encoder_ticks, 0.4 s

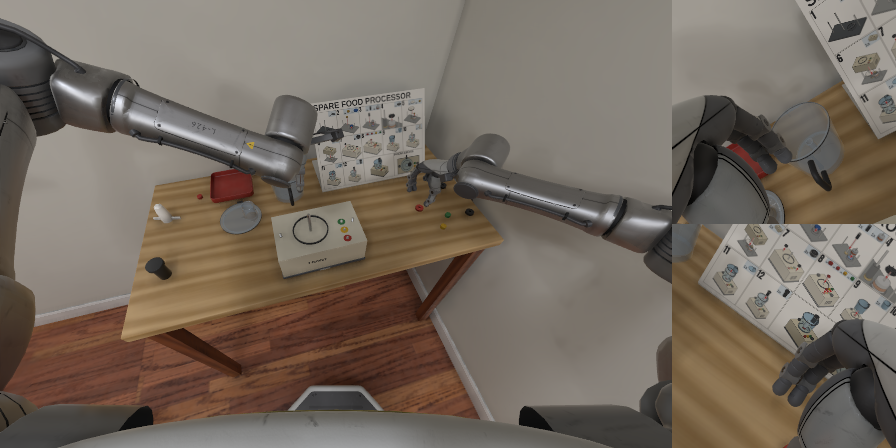R joints 48 61 -61 104 55 -46 37, 680 -250 132, -5 10 -99, 92 40 -1, 53, tips 13 15 134, 25 85 136, 7 84 135, -11 43 71. L joints 92 47 -100 120 53 -83 123, 639 102 243, 0 0 -100, -92 -39 0, 71, tips 11 -7 134, 26 -94 136, 7 -95 135, -11 -43 71. Torso joints 834. Base. Head 0 52. Camera 132 -1 686, 62 0 -79, 0 -100 0
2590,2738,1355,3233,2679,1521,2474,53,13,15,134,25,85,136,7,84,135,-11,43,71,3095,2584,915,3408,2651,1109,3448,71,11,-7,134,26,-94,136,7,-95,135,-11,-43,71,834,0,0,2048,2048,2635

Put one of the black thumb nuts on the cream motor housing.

2512,2774,1396,3212,2560,1501,2614,43,14,20,134,25,81,136,7,80,136,-11,43,70,3095,2584,915,3407,2651,1109,3447,71,11,-7,134,26,-94,136,7,-94,136,-11,-44,71,834,0,0,2048,2049,2635
